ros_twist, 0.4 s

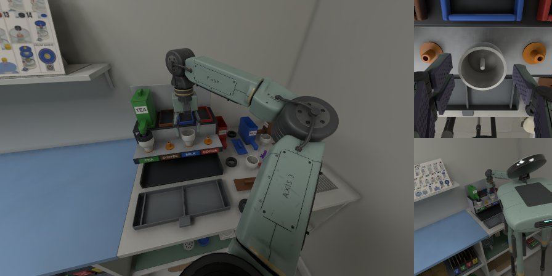R 677 205 226, 1 0 -100, 42 -91 0, 70. Base. Head 13 38. Camera 240 20 547, 77 18 -62, 23 -97 0

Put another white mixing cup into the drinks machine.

twist: {linear: {x: 0.027, y: -0.163, z: 0.054}, angular: {x: 0.00, y: 0.00, z: -0.07}}
gripper: {position: 0.078}
cmd_vel: {linear: {x: 0.000, y: 0.000}, angular: {z: 0.000}}
head: {pan: 0.00, tilt: 0.00}
